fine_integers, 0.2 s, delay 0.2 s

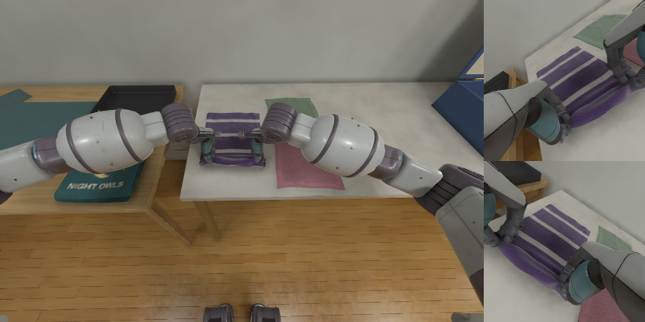R 616 -60 55, -22 4 -98, 97 7 -21, 1, tips 23 51 151, 30 72 154, 6 72 152. L 619 130 55, -20 -4 -98, -98 6 20, 3, tips 22 -46 152, 30 -70 154, 6 -69 153. Base. Head 0 54. Camera 192 0 624, 58 0 -81, 0 -100 0
61595,-5971,5518,-20128,-21541,1775,64,2316,5088,15062,2998,7213,15356,562,7169,15227,61948,12974,5519,20365,-21554,-1644,285,2199,-4624,15230,2998,-6991,15445,557,-6906,15312,0,0,0,7,9498

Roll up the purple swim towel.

62259,-6028,6066,-19469,-20788,2967,0,2416,6588,14462,2947,5938,14862,591,6934,15119,62472,12986,6148,19635,-20714,-2960,0,2399,-6724,14430,2921,-5535,14827,658,-6416,15111,1,5,-3,7,9524
